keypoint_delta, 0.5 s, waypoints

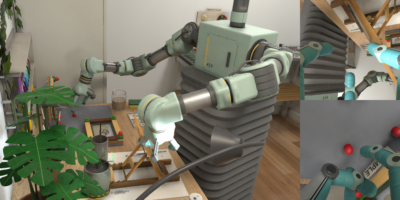R -331 709 1394, -30 95 -9, -92 -31 -25, 38, tips 0 28 103, 23 13 147, -23 13 147. L 69 528 851, 13 75 65, -91 36 -22, 61, tips 0 39 147, 33 -19 146, -33 -19 146. Base. Camera 763, 3 42 91, 100 -6 0

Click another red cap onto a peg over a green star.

R481476496521499507539518512t500452543i496498500m503498500 L501500499495502501503499502t500500500i500500500m500499500 B500500500
